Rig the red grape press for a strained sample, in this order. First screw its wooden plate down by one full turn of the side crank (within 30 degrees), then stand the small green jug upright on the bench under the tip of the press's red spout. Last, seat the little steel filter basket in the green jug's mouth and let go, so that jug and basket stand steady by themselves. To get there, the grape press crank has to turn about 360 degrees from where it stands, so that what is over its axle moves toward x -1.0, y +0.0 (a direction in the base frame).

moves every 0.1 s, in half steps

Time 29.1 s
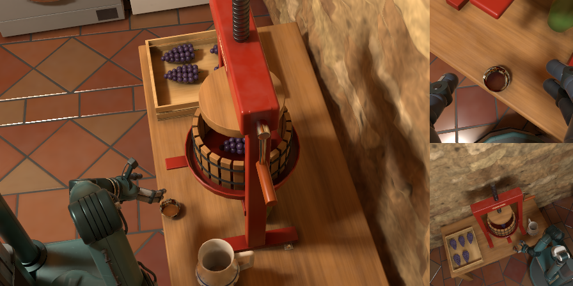C555 R440845456558567547571488430076t500454622i510545623m490544623e427768392

R499538497e501540498
R501540498e500540500
R501538498e502538501
R501540498e502540501
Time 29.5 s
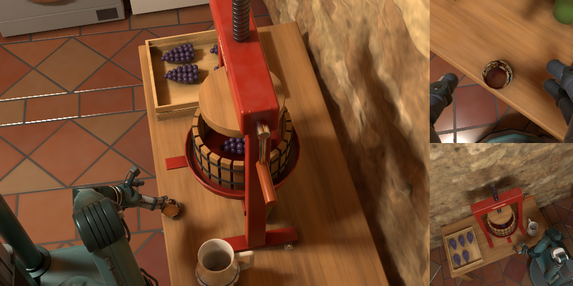C555 R440853456558567547571488430076t500454622i510545623m490544623e427777392

R498544499e500544500
R498542499e500544500
R501542498e501542498
R501542498e500542500
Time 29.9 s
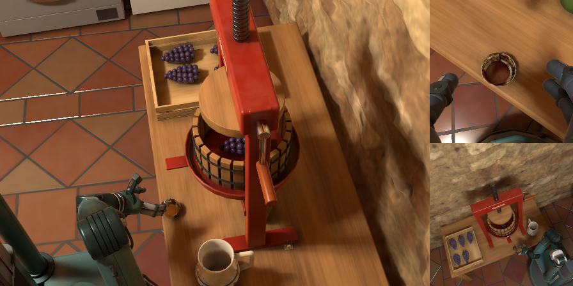C555 R440864456558567547571488430076t500454622i510545623m490544623e427786392

R498542499e500542500
R500542500e500542500
R501540498e500540500
R499536497e501538498
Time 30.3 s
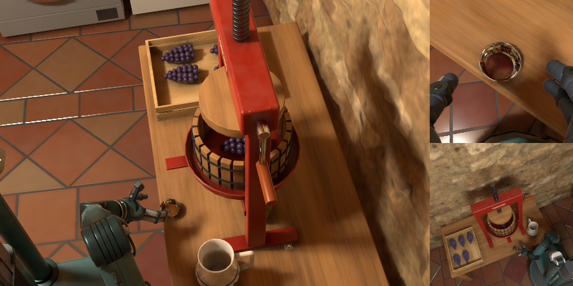C555 R440873456558567547571488430076t500454622i510545623m490544623e427796392

R499526497e505536493
R500516500e505524493
hold
hold
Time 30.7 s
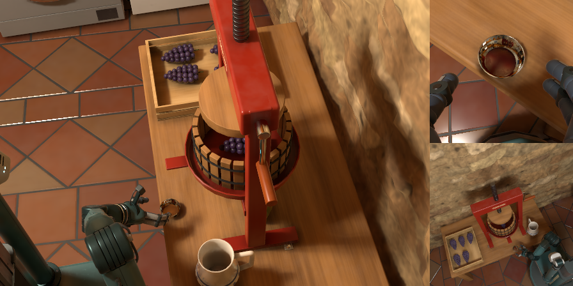C555 R440877456558567547571488430076t500454622i510545623m490544623e427801391

hold
hold
R501502498
R509510503
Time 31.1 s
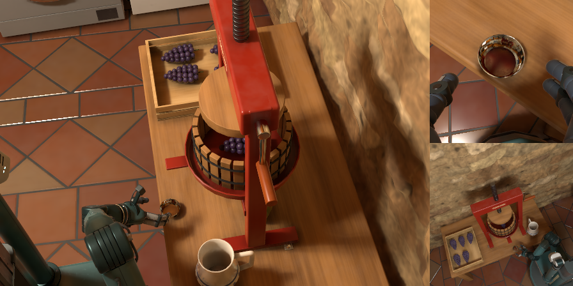C555 R440878456558567547571488430076t500454622i510545623m490544623e427801391

R517520511t500504500i500496500m500496500e502502522
R522524517502498501500i500497500m500497500
R523526517i500497500m500497500
R522524515t500503500i500498500m500498500
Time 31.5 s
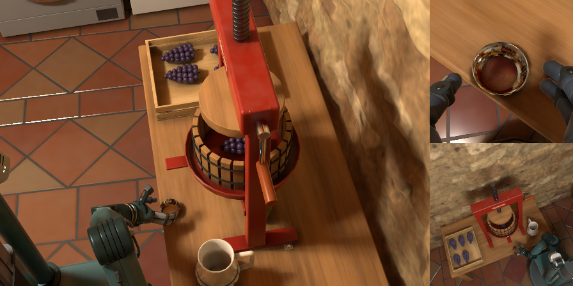C555 R445883460557567547571489431069t500458622i510542623m490541623e428802396

R519522513t500507500i500494500m500494500
R517518511t500499500i500498500m500498500
R514516509500500500500t500498500i500501500m500501500
R507510505t500497500i500502500
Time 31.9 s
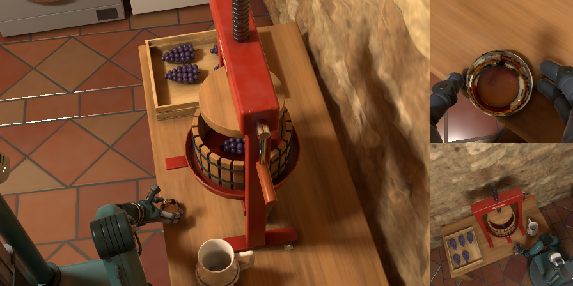C555 R448887462557567547571488431065t500459622i510539623m490539623e428805400

R502502501
hold
Rt500504500i500496500m500496500
Rt500512500i500488500m500488500
Rt500504500i500497500m500497500
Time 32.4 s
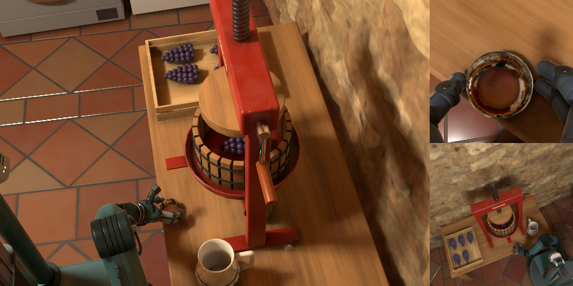C555 R449887462557567547571489431060t500462623i510537623m490537623e428805401

Ri500498500m500498500
Rt500504500i500495500m500495500
Rt500504500i500495500m500495500
Ri500495500m500495500
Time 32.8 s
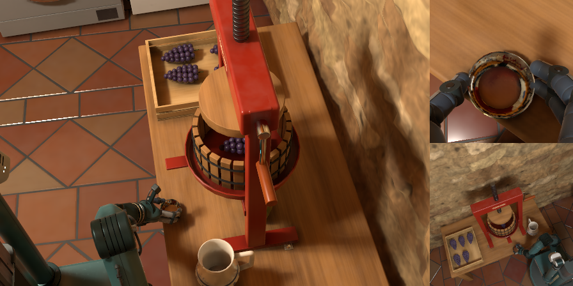C555 R449887462557567547571489431051t500466623i510530623m490533623e428805401

Ri500499500m500498500
Rt500507498i500497499m500494499
Rt500512498i500493499m500491499
Rm500490499
R500490500t500512498i500493499m500487498
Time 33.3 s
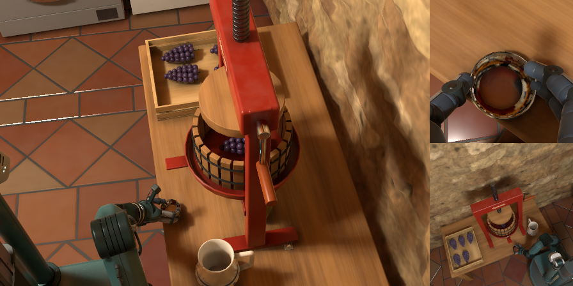C555 R449887462557567547571489431046t500469622i510526623m490533623e428805401

R500482500t500512498i500495499m500485498
R499478497t500511498
R499480497t500509498i500499500m500488498
R500486500t500507499i500502501m500489499
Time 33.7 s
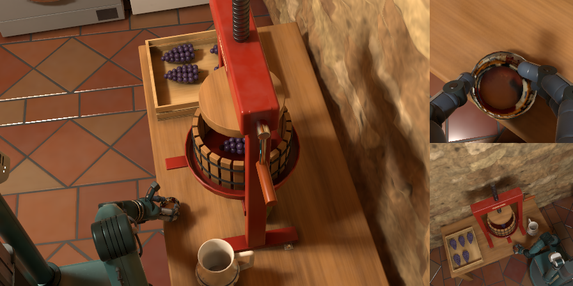C555 R449883462557567548571489431043t500470622i510520622m490533623e429803398

R500494500t500505499i500503501m500491499
Rt500504500i500504501m500492499
Rt500503499
Rt500505500i500501500m500489499
Rt500508499i500498500m500488499
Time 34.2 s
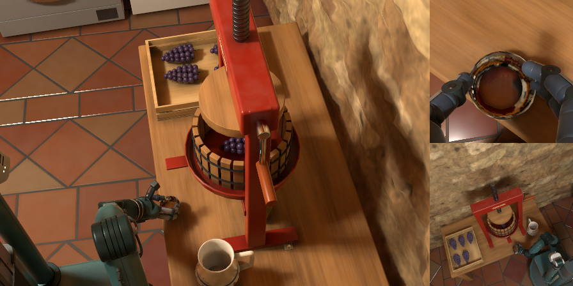C555 R449883462557567547571489431046t500468622i510524623m490533623e429803398

Rt500512498i500496499m500487498
R500498500
Rt500510498i500498499m500489498
Rt500507499i500501500m500490499
Rt500505499i500503500m500491499
Rt500503500i500504501m500492499
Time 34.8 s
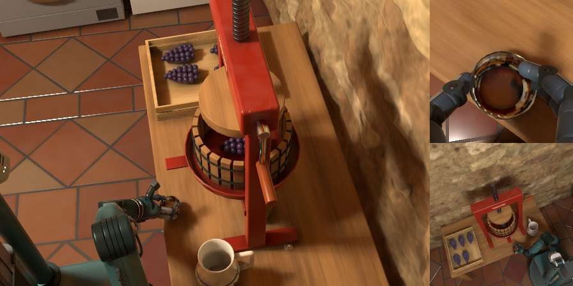C555 R449883463557567547571489431044t500469622i510522622m490533623e429803398

R503498492i500504501
R508496477500502500500t500507499i500501500m500489498
R512498468500508500500t500511498i500497499m500487498
R512502468500514500500t500512498i500495499m500487498
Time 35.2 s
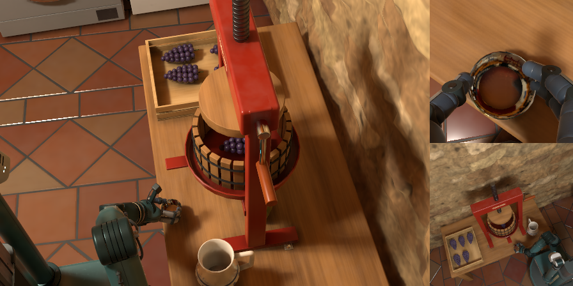C555 R450882460558567547570489430046t500468622i510524622m490532623e430802395

R512504468500520500500
R513506464500526500500t500510498i500499500m500488499
R516504461500528500500t500508499i500501500m500490499
R517502459500526500500t500505499i500503500m500491499
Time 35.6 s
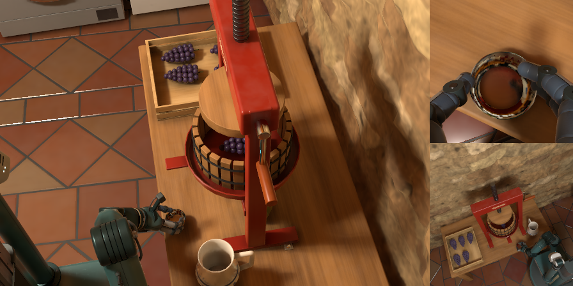C555 R454884451565567535556489418043t500470622i510521622m490533623e429802395

R516502461500522500500t500503500i500504501m500492500
R512504468500518500500i500504501
R508508477500512500500t500506500i500501501m500489499
R505516487500506500500t500509498i500498499m500488498
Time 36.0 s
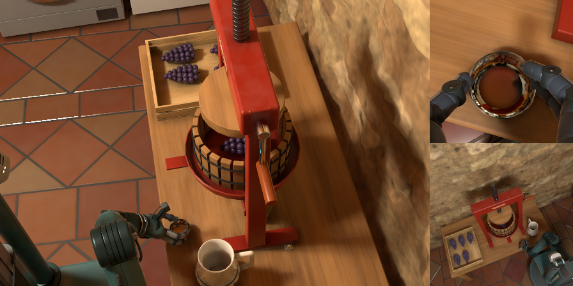C555 R456884444569567527545489411046t500468623i510524623m490533624e429802395

R503516492t500505499i500498499m500494499
Rt500499500i500500499m500501500
Rt500498500i500503500m500502500
Rt500497500i500505501m500503500
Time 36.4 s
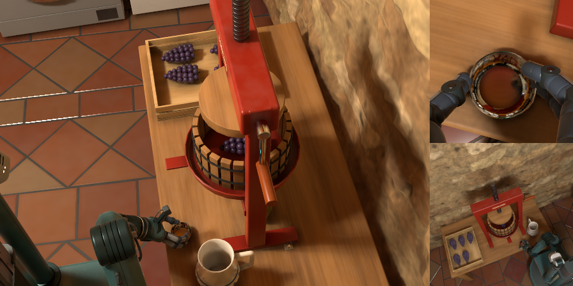C555 R457887443570567526543489411047t500467623i510524622m490534623e429803396

Rt500496500i500505501m500504500
Rt500492500i500513501m500508500
Rt500489500i500517501m500511500
Ri500515500m500507500
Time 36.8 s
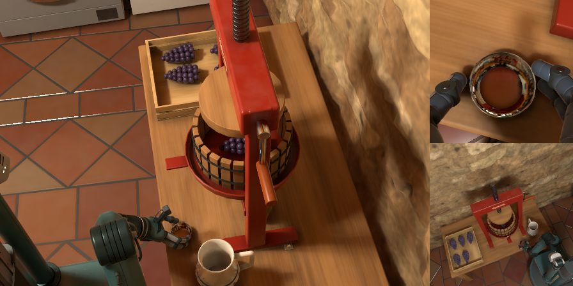C555 R457887443570567526543489411064t500460623i510535623m490541624e429803396

hold
hold
hold
hold
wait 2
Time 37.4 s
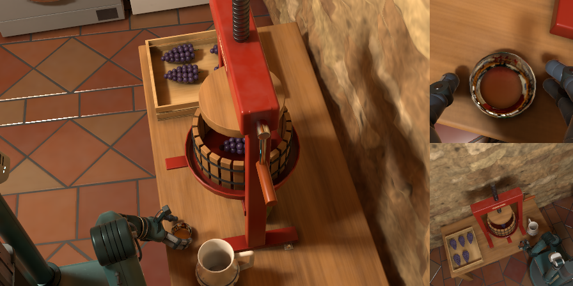C555 R457887443570567526543489411075t500455622i510544623m490545624e429803396

R498482499501502498500
R497464501t500496499i500504500m500504499
R504460508502504494500t500489500i500512501m500511500
R516466514505508487500i500511500
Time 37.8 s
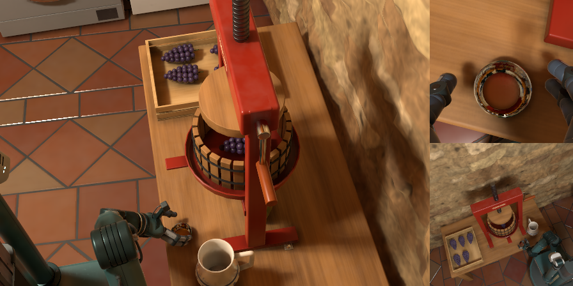C555 R457881444572565525542489410083t500451622i510549623m490548623e430801393

R529480526507512481500m500507500
R539494534508514477500
R544496538510516474500t500499500
R547494539513516471500
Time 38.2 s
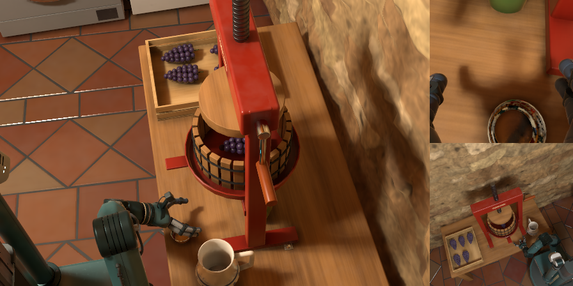C555 R464878450582554521532488406097t500444622i510555623m490555624e429806403

R546488536514518469500
R543484533514518469500
R535488528514518469500
R526496522514518469500
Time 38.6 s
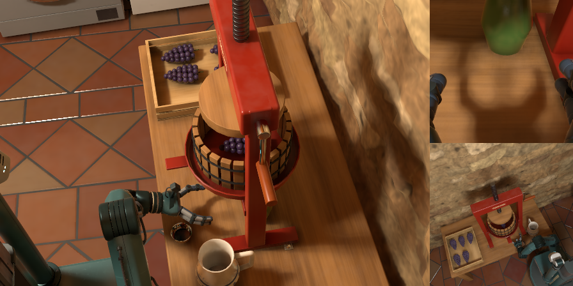C555 R475875459595529511514493401098t500443622i510556623m490555623e429814416

R522500517510516472500
R523502508509514476500
R535502504508510479500
R548502503506508485500
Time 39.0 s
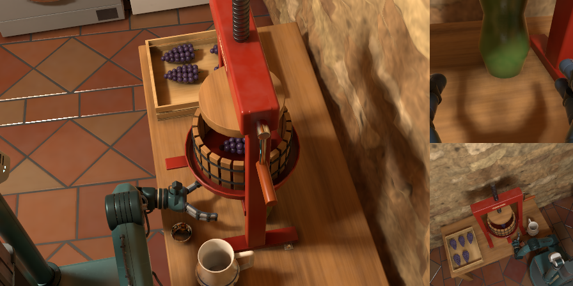C555 R481875461599511501502498400098t500443622i510556623m490555623e430823426

R544500501
R532500499501502496500
R518500498501500498500
hold
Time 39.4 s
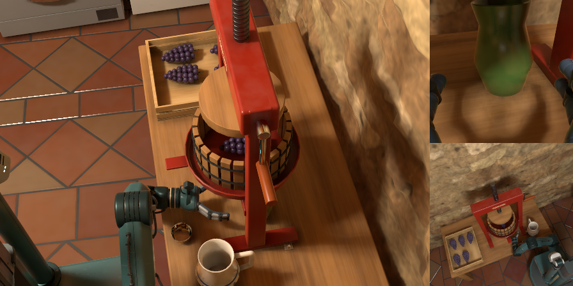C555 R489876462600507499499500400098t500443622i510556623m490555623e434826427

R499498497
hold
hold
hold
R516498497
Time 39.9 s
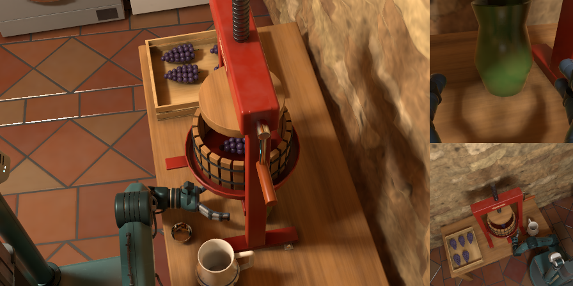C555 R489876461600507499499500400098t500443622i510556623m490555623e435825427

R533498497
R546498498
R553498496t500501500i500499500
R549498495t500506501i500495501m500496501
